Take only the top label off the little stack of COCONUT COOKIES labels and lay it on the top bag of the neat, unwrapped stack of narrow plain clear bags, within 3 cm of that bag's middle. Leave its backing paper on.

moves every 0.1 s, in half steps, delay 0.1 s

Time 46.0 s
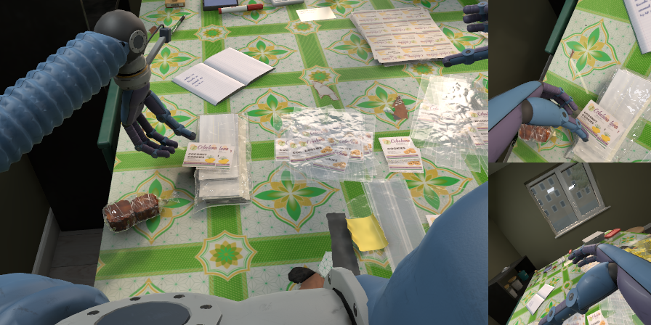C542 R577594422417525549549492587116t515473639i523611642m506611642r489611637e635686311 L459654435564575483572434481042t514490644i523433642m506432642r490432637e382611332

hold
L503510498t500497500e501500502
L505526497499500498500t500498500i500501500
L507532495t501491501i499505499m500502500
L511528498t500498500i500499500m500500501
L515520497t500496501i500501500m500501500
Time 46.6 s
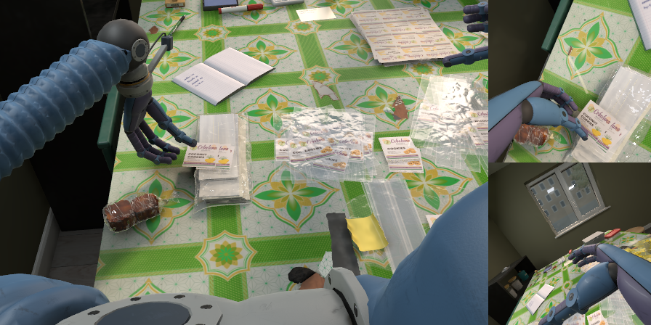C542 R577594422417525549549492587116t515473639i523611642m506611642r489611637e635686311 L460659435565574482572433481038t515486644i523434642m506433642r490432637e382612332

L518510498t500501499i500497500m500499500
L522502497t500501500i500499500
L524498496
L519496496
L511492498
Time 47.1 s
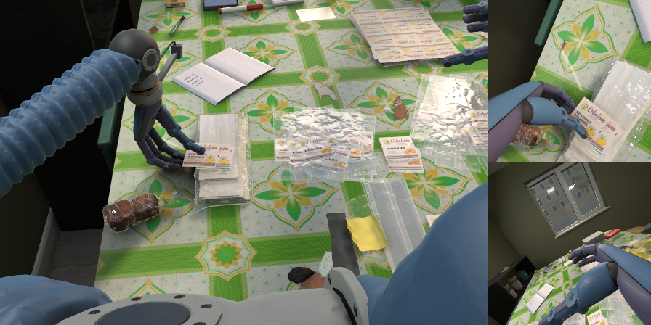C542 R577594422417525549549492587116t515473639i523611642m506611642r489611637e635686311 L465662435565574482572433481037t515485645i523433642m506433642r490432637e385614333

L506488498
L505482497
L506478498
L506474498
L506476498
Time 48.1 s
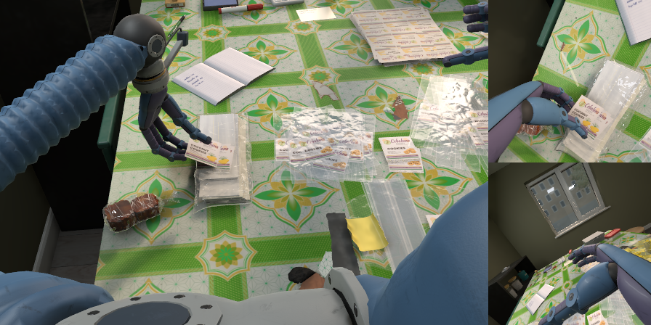C542 R577594422417525549549492587116t515473639i523611642m506611642r489611637e635686311 L468655435565574482572433481037t515485645i523433642m506433642r490432637e385613335

hold
Lt510493500i500507500m500504500r500503500
Lt510478500
Lt508478500i500506500m500504500
Lt503478499
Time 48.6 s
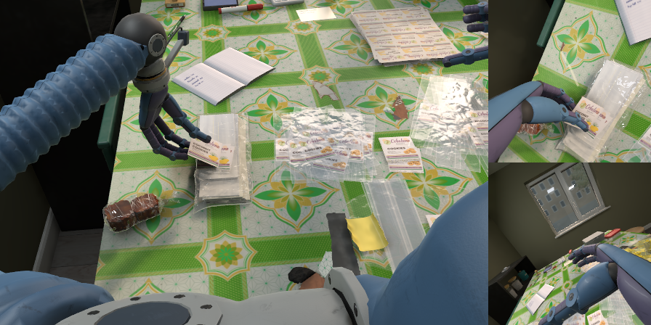C542 R577594422417525549549492587116t515473639i523611642m506611642r489611637e635686311 L468655435565574482572433481019t524472645i523439642m506436642r490434637e385613335

Lt501487498
hold
hold
Lt500499500
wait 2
L509486496
L517474496
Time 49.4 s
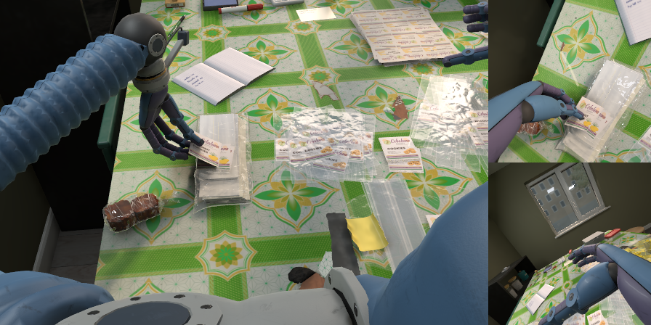C542 R577594422417525549549492587116t515473639i523611642m506611642r489611637e635686311 L468655435565574482572433481002t525455643i523440642m506437642r490435637e385613335

L522466497
L525462498
L525456498
L525452498e506486520
L524458496
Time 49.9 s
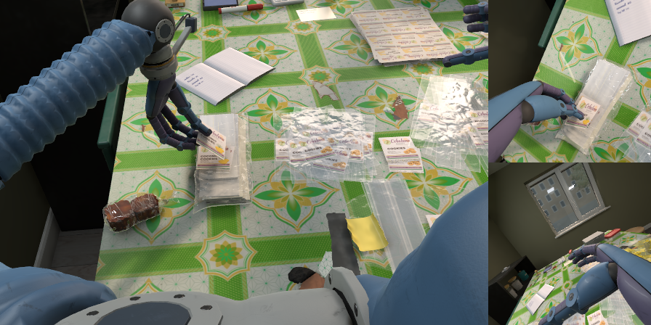C542 R577594422417525549549492587116t515473639i523611642m506611642r489611637e635686311 L473647434565574483572433481002t525455643i523440642m506437642r490435637e386611338

L518466495
L511480498
hold
hold
hold
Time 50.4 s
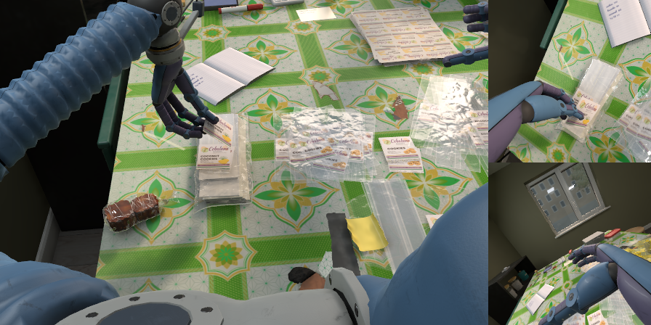C542 R577594422417525549549492587116t515473639i523611642m506611642r489611637e635686312 L476641434565574482572433481002t525455643i523440642m506437642r490435637e387609341

L526494485
L555492470
L589492454500498500500
L610492444499496498500
L622494438499496498500e534516532
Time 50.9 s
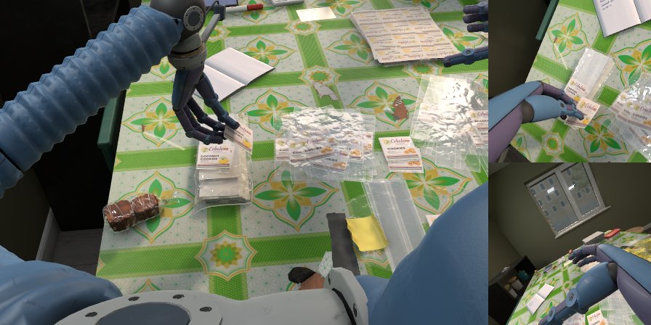C542 R577594422417525549549492587116t515473639i523611642m506611642r489611637e635686312 L489640427565574483572433481002t525455643i523440642m506437642r490435637e390611343

L623498435499496498500e531494539
L623500435501496497500e537500540
L623502435
L623506435499498498500
L624508437499496498500
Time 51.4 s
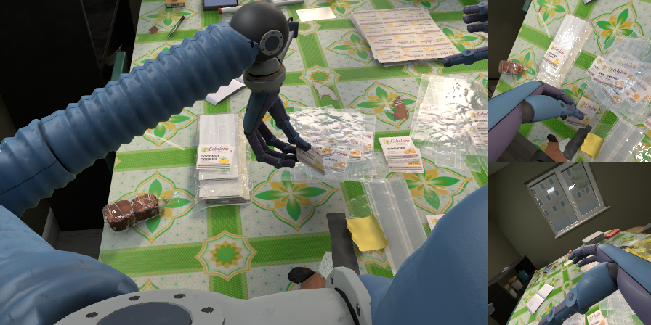C542 R577595422417525549549492587116t515473639i523611642m506611642r489611637e635686311 L521641411567573485571432484002t525455643i523440642m506437642r490435637e400614352

L621512437499496498500
L618516439499496498500
L609522443e576538533
L594526450
L569526463
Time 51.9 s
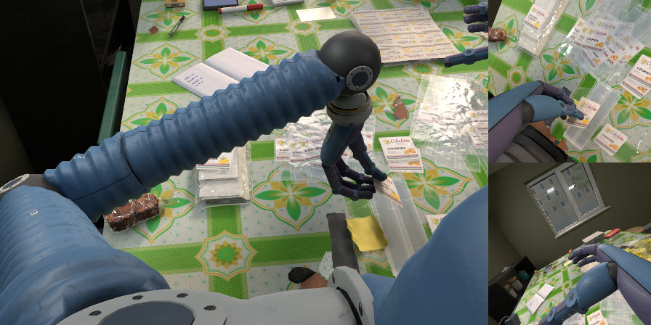C542 R577594422417525549549492587116t515473639i523611642m506611642r489611637e635686311 L553647395568572487571431487002t525455643i523440642m506437642r490435637e423627364

L544522475
L521512488501498497500
hold
L499498498500500500500
hold
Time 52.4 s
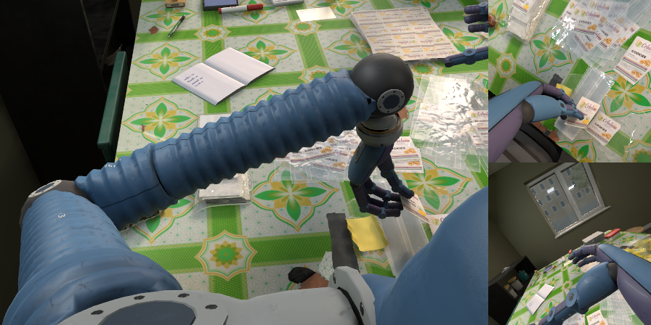C542 R577594422417525549549492587116t515473639i523611642m506611642r489611637e635686311 L559650392568572487571430487002t525455643i523440642m506437642r490435637e428630364

hold
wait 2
L496498498
hold
hold
L499496498
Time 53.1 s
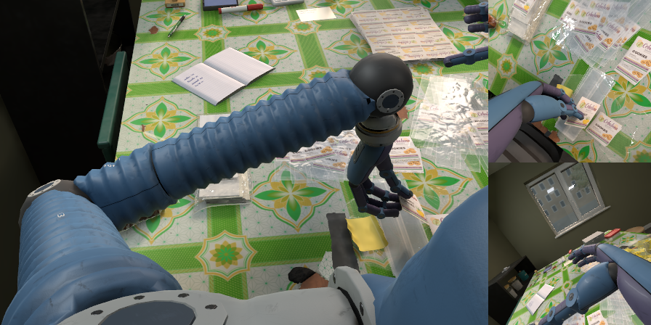C542 R577594422417525549549492587116t515473639i523611642m506611642r489611637e635686311 L559650392568572487571431487002t525455643i523440642m506437642r490435637e428630364

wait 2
L500510500
L502524499502498499500
L501530497
L498528497
L492524498
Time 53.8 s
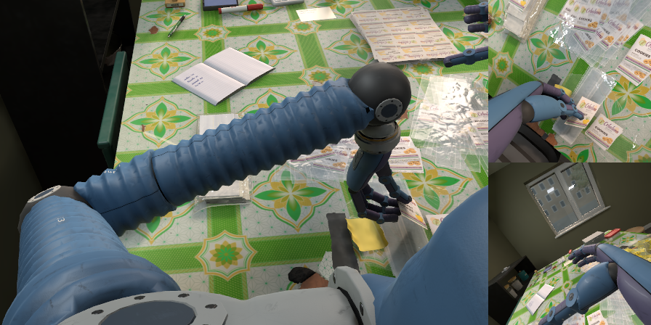C542 R577595422417525549549492587116t515473639i523611642m506611642r489611637e635686311 L559655392569572488571430487002t525455643i523440642m506437642r490435637e427633362

L487520499
L487514499
L491510497
L493506497
L496502498
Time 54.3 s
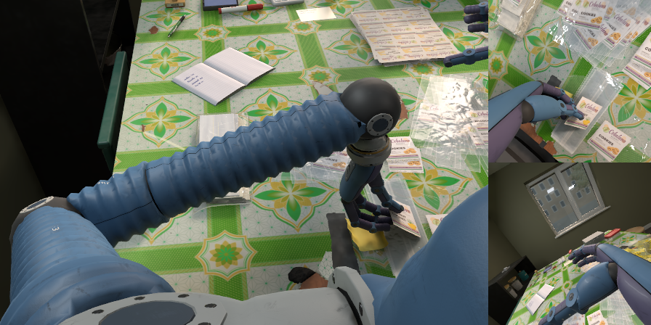C542 R577594422417525549549492587116t515473639i523611642m506611642r489611637e635686311 L557660392569572488571430487002t525455643i523440642m506437642r490435637e425634360

hold
L499498498
hold
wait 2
Lt499525501
Lt501525501
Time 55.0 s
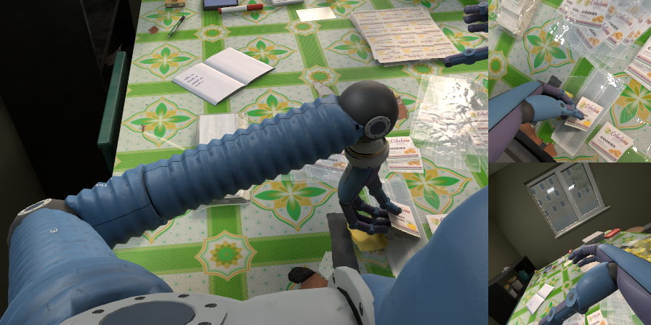C542 R577594422417525549549492587116t515473639i523611642m506611642r489611637e635686311 L556661392569572488571430487002t525456644i523440642m506437642r490435637e424634359

Lt501523500
Lt501519499
Lt499517499
Lt499516499
hold
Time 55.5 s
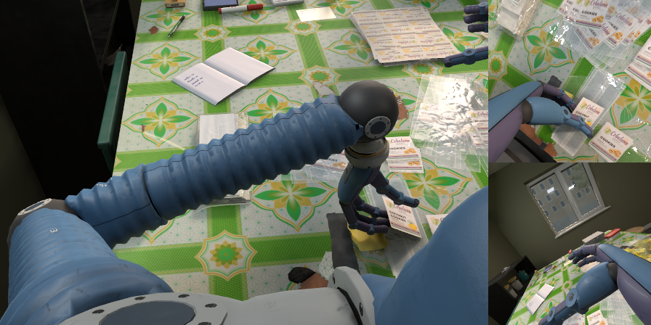C542 R577594422417525549549492587116t515473639i523611642m506611642r489611637e635686311 L556661392569572488571430487039t526492644i523440642m506437642r490435637e424634359

hold
hold
hold
L496496498501500504500
L493496497501500509500
L491496497501500509500
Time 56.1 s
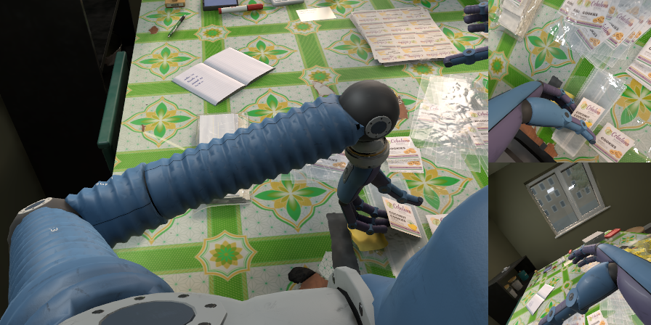C542 R577594422417525549549492587116t515473639i523611642m506611642r489611637e635686311 L555661392567573488572432487045t525499644i523440642m506437642r490435637e425634359

L488496496501500509500e497486509
L483490497502500511500
L482484498503500508500
L479478497502500506500
L475470495501500502500
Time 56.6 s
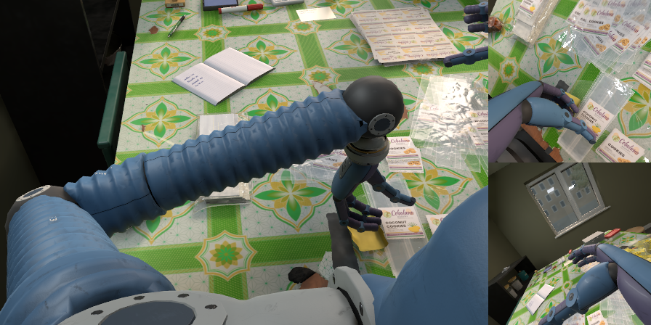C542 R577594422417525549549492587116t515473639i523611642m506611642r489611637e635686312 L551659392561578490577438486045t525499644i523440642m506437642r490435637e424630362

L463446496499500496500
L452426497498500489500
L444416497498500489500
L446418496498502489500e444462482
L456434496499502491500e454464486
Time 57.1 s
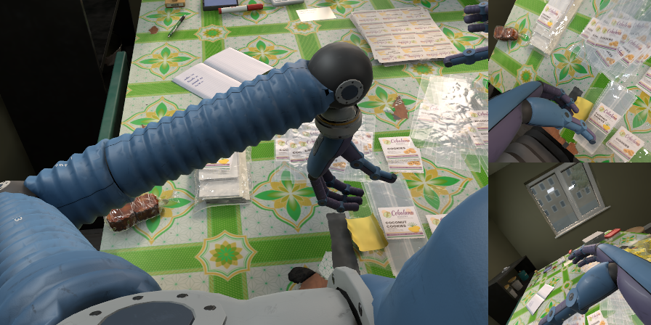C542 R577594422417525549549492587116t515473639i523611642m506611642r489611637e635686311 L539641391566574489573433487045t525499644i523440642m506437642r490435637e412622358

L470454499498500494500e460462491
L486474497e476472497
L496488498499500498500
R502498499
L502498499
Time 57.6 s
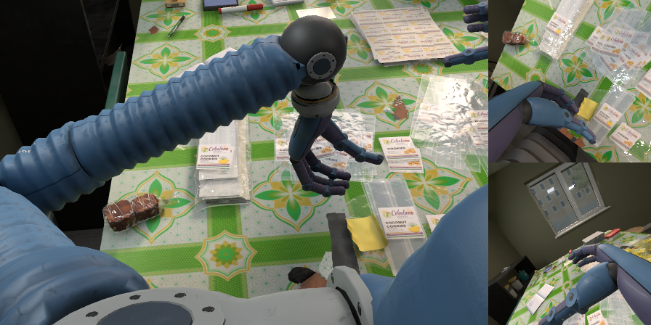C542 R577594422417525549549492587116t515473639i523611642m506611642r489611637e635686311 L535635391569572488571430487045t525499644i523440642m506437642r490435637e406617357

hold
hold
hold
L503498498
hold
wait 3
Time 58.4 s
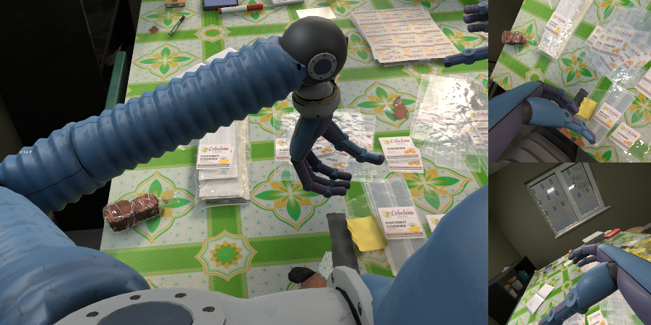C542 R577594423417525549549492587116t515473639i523611642m506611642r489611637e635686311 L535635391569572488571430487045t525499644i523440642m506437642r490435637e407617357

hold
hold
hold
hold
hold
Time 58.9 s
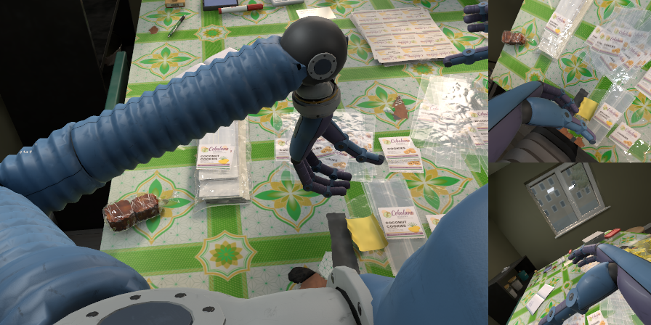C542 R577594423417525549549492587116t515473639i523611642m506611642r489611637e635686311 L535635391569572488571430487045t525499644i523440642m506437642r490435637e407617357

hold
hold
hold
hold
hold
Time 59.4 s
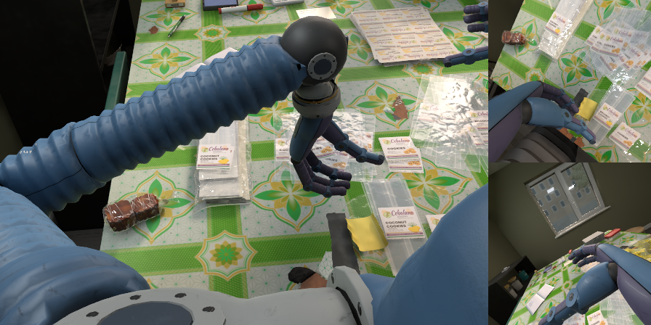C542 R577594423417525549549492587116t515473639i523611642m506611642r489611637e635686311 L536635391569572488571430487045t525499644i523440642m506437642r490435637e407617357

done
